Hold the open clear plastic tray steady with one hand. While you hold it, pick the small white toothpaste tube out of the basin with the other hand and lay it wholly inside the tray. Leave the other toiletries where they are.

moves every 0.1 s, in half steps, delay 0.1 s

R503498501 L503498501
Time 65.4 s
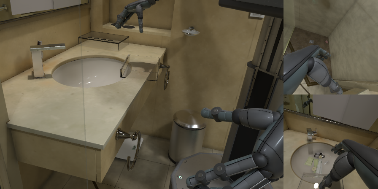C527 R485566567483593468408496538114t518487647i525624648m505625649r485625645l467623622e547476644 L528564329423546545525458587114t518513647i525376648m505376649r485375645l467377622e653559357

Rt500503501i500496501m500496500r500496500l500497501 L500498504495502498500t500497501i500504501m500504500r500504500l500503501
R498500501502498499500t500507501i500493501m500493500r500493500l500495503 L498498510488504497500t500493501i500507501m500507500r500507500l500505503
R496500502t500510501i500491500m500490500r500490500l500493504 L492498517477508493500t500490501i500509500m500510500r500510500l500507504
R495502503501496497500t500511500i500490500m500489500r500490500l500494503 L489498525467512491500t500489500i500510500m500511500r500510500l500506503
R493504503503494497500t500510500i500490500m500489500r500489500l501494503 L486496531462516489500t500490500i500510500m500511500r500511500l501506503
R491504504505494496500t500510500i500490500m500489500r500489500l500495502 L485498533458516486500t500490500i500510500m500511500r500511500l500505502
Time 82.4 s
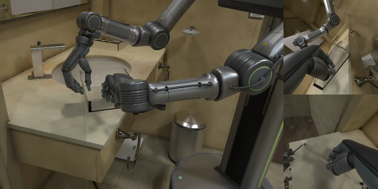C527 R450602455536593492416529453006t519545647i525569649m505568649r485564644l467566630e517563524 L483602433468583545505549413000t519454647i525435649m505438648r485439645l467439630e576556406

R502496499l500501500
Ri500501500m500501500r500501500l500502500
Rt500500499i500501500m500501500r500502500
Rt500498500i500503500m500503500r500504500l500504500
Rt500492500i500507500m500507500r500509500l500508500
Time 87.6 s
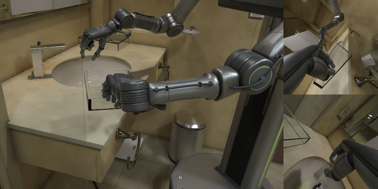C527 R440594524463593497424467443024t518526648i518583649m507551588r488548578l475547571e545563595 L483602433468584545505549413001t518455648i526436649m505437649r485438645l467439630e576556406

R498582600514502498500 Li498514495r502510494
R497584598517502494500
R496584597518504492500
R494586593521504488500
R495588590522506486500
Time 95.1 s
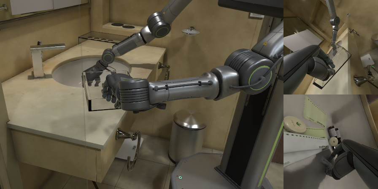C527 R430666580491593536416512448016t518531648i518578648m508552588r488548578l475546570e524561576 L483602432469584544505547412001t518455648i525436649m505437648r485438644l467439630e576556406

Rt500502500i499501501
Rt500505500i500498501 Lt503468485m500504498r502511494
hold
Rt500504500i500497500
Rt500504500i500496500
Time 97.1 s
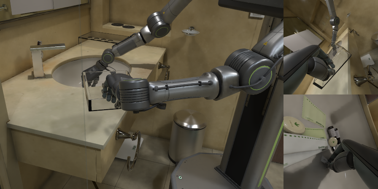C527 R430665580490593536415511448000t518548650i519567651m508551588r488548578l475546570e524561576 L483602432469584544505547412001t518455647i525435649m504437649r486438644l467439630e576556406

Rt501510496i502487496m500500496r500500497l500500497
R512500501r500500496
R512492501m500500496l501501497
R513484499t501510497m500500496r500500497l501501497
R509472496m500500496r500501497
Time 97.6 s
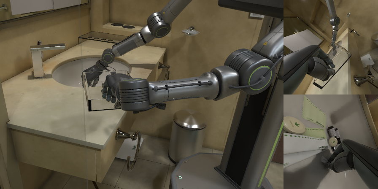C527 R430665580491593536415512448000t518547649i519566651m508551583r489548574l475547567e525562577 L483602433469584544505547412001t518455647i525435649m504437649r486438644l467439630e576556406

R507456492t501509498i502489497l500501498
R507446490i502490497m500501499r499501498
R507444490r499501499
R505452491t500509497
Ri501491497m500500501l500500501
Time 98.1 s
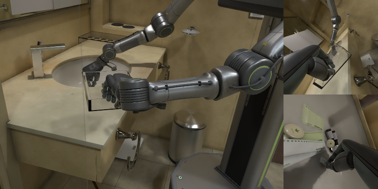C527 R431658579491593536415512448000t518546650i520565650m508552580r488549571l475548564e530562583 L483602432469584544505547412001t518455647i525435649m504437649r486438644l467439630e576556406

Rt500511497r500500501
R502494499
hold
Ri501493498
hold
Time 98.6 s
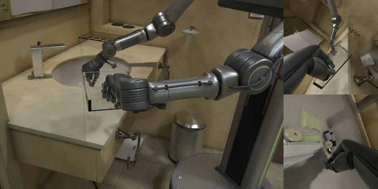C527 R431654578492593536415513448000t517543650i520562650m508552581r488549572l474548565e531562585 L483602432469584544505547412001t518455647i525435649m504437649r486438644l467439630e576556406

hold
R504474494
R506448489499498503500
R512414474494494507500
R520394462489486514500
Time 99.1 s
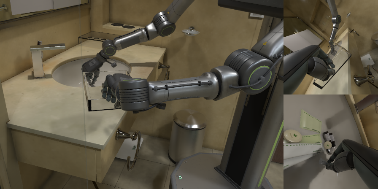C527 R431651578491593536415512448000t517544650i519563650m508552581r488549572l474548565e533561587 L483602433469584544505547412001t518455647i525435649m504437649r486438644l467439630e576556406

R528384445484480518500
R532384435481476522500
R535388427481472522500
R535390422481472520500t501513496r500501499
R536392420483470516500t501514496i502490497m500500499l501500499
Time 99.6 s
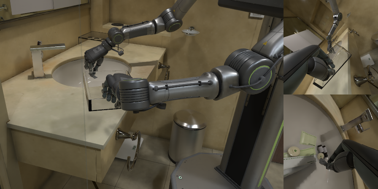C527 R435629566475594525422496437000t517544650i519563650m508552581r488549572l474548565e544558602 L483602433469584544505547412001t518455647i525435649m504437649r486438644l467439630e576556406

R534394416484470514500r500501498
R535396413487470510500m500500498
R534398412489472509500l500500499
R535400409492472506500
R535402409494472505500
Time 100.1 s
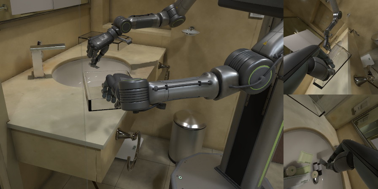C527 R441608549462592510438483423000t518545650i520564650m508552579r488550571l475548564e548553609 L483602433469584544505547412001t518455647i525435649m504437649r486438644l467439630e576556406

R535404405495470504500
R535406403497470503500
R537410399498470501500
R538414397500470500500
R540422391502472499500
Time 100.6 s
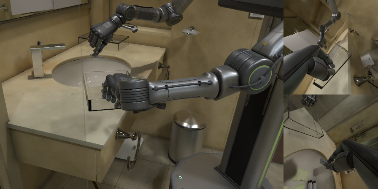C527 R448589529458591499455479413000t518545650i520564650m508552579r488550570l474548564e543551609 L483602433469584544505547412001t518455647i525435649m504437649r486438644l467439630e576556406

R540430387504472500500
R543442379505472497500
R546458375509470496500
R546476371511472495500
R548494370513474494500
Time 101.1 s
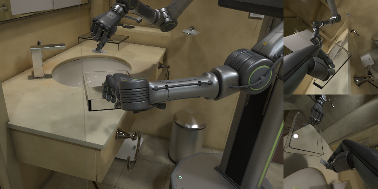C527 R456576505460591494474482405000t518545650i520564650m508552579r488550570l474548564e534559593 L483602433469584544505547412001t518455647i525435649m504437649r486438644l467439630e576556406

R548508370515476493500
R549520372516478492500
R548534375518480492500
R544546381518484492500
R539562398513488494500
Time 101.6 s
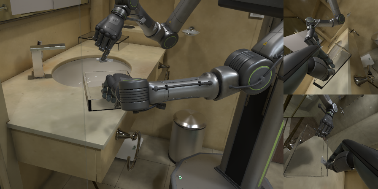C527 R465579479464593498490494401000t519545650i520564650m508552579r488550570l474548564e534573557 L483602432469584544505547412001t518455647i525435649m504437649r486438644l467439630e576556406

R532574421
R524578447
R517574466
R511562480
R506552489
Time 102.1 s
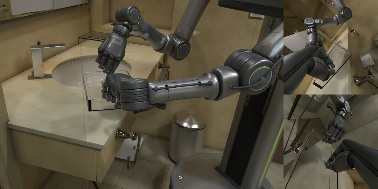C527 R471595462467595501495500400000t519545650i520564650m508552579r488550570l474548564e547579533 L483602432469584544505547412001t518455647i525435649m504437649r486438644l467439630e576556406

R505542496
R504534498t499512497i501491498
R504522498m500500501r500500501l501500501
hold
Rm500500502
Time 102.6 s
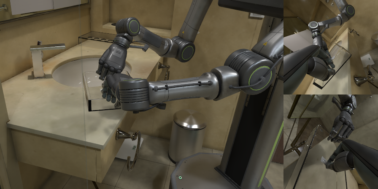C527 R471603461467594501495499400000t519545650i520564650m508552579r488550570l474548564e550580533 L483602432469584544505547412001t518455647i525435649m504437649r486438644l467439630e576556406

R503498501
hold
hold
Rr500499501
hold
